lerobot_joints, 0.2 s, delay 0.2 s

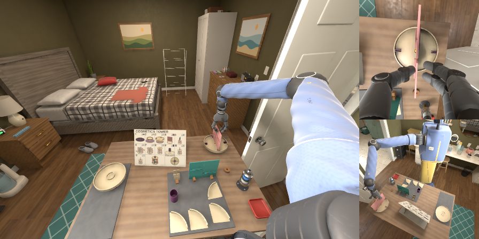R joints 103 62 -125 78 -71 5 -142, 753 -731 213, -1 -9 -100, -37 -92 8, 17, tips 0 -20 176, 15 19 178, -15 19 178. Torso joints 878. Head -26 34. Camera 126 -72 913, 75 -35 -57, -43 -90 -2
{"j1.pos": 102.6, "j2.pos": 61.6, "j3.pos": -124.7, "j4.pos": 77.7, "j5.pos": -70.6, "j6.pos": 5.2, "j7.pos": -142.0, "grip.pos": 11, "thumb_x.pos": 0.0, "thumb_y.pos": -20.5, "thumb_z.pos": 176.4, "index_x.pos": 15.2, "index_y.pos": 19.1, "index_z.pos": 177.8, "middle_x.pos": -15.2, "middle_y.pos": 18.6, "middle_z.pos": 177.8, "t1.pos": 877.6, "pan.pos": -25.6, "tilt.pos": 34.2}

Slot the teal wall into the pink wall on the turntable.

{"j1.pos": 103.4, "j2.pos": 61.8, "j3.pos": -124.6, "j4.pos": 77.8, "j5.pos": -71.5, "j6.pos": 5.4, "j7.pos": -142.2, "grip.pos": 12, "thumb_x.pos": 0.0, "thumb_y.pos": -20.4, "thumb_z.pos": 176.0, "index_x.pos": 15.2, "index_y.pos": 19.2, "index_z.pos": 177.7, "middle_x.pos": -15.2, "middle_y.pos": 19.2, "middle_z.pos": 177.7, "t1.pos": 877.7, "pan.pos": -25.5, "tilt.pos": 34.2}
